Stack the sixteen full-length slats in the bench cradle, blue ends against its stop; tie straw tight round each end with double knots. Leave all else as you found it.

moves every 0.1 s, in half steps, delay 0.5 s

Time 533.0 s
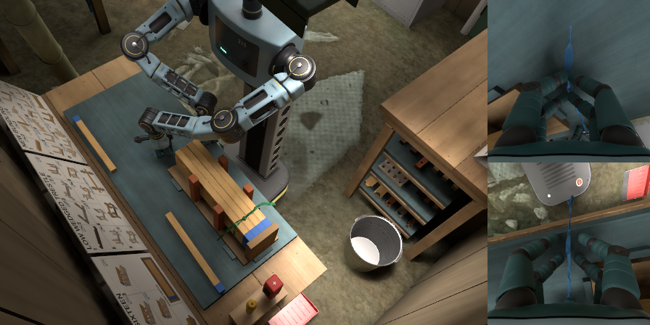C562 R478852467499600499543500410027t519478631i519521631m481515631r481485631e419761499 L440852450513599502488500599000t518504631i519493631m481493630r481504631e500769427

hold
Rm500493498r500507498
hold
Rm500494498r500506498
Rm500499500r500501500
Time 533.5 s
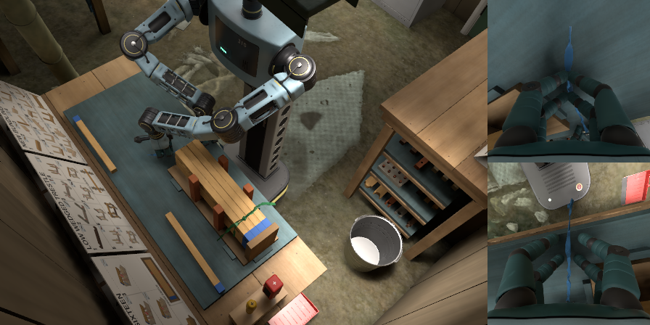C562 R479852468502600501543500410027t519478631i519521631m481515631r481485631e419761500 L440852450513599501488500599000t518504631i519493631m481493630r481504631e500769427

Rm500498499r500502499
hold
Rm500497498r500503498
Rm500497499r500503499
Rm500497499
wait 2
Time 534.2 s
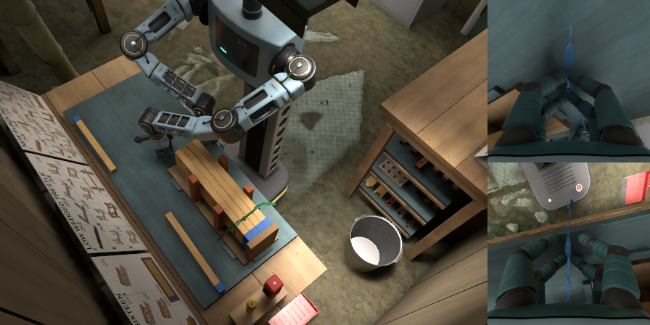C562 R479852468503600501543500410027t519478631i519521631m481510630r481490630e419761500 L440852450513599502488500599000t518504631i519493631m481493630r481504631e500769427

L500498500t500491495i500515493m500513494r500487493
L500490500500498500500t500501498i500504497m500502498r500499497
L498476500t500513500i500490499m500490500r500512500
L498462500500496502500t500516500i500486500m500486501r500516501
R502494502500500500500 L494454497500494504500i500486501
R502484502502498498500 L489454493501492506500r500509501
R504470502504498496500 L474452487503486508500
R504456504503496494500e484468506 L459452476505480512500
R506444503505496491500 L446450467510476515500
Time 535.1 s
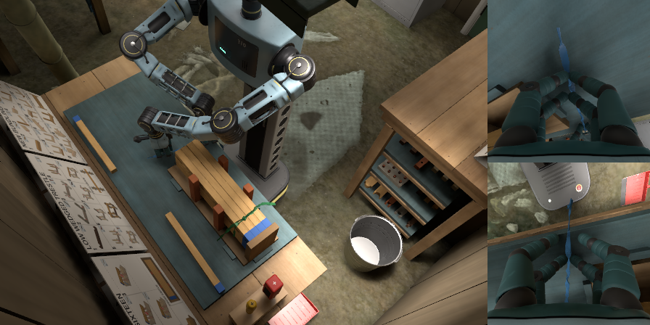C562 R478852468503600501543500410027t519478631i519521631m481509629r481491629e419761500 L439849450513599502487500599010t518514631i519488630m481487630r481512630e500768425

R507434505505494489500 L438450460512472517500
R511422505507494489500 L439454458512472519500
R515410507507494489500 L448458459512472519500
R521394508507494489500 L458464462512474519500
R525382509507494489500 L470468461512476517500
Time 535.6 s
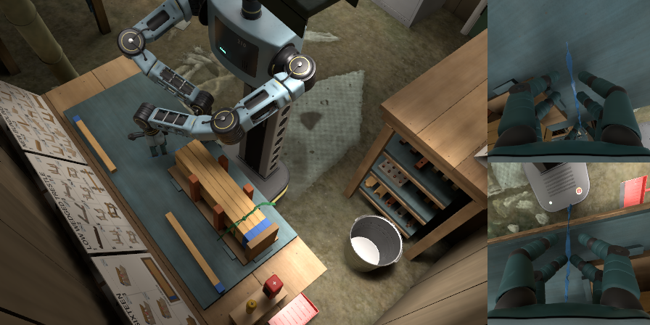C562 R479848468505600502545500410027t519478631i519521631m481509629r481491629e417759501 L434840447508600504478497598025t518521631i519479631m481479631r481521631e500764423

R527374509507494489500e491444507 L480470460514478517500
R525372507507494489500 L488472457514480517500
R521370504507492489500 L494474456514482515500
R518370500507494489500 L497476456514482515500
R516370498507494489500 L500480458513484513500
